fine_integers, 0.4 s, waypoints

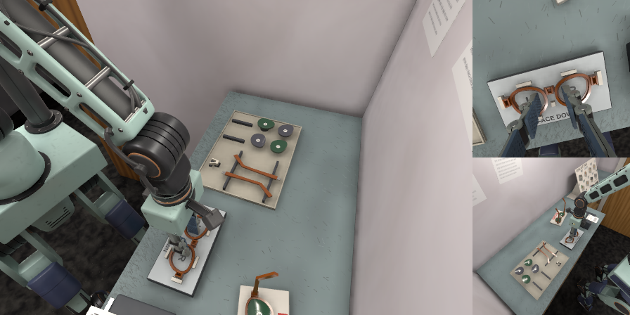R 418 127 922, 0 0 -100, 28 -96 0, 38. Camera 638 -6 1460, -37 52 -77, 82 58 -1
41797,12720,92183,31075,4470,5,3774

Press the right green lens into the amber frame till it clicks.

41522,14343,95200,31074,4472,6,3771
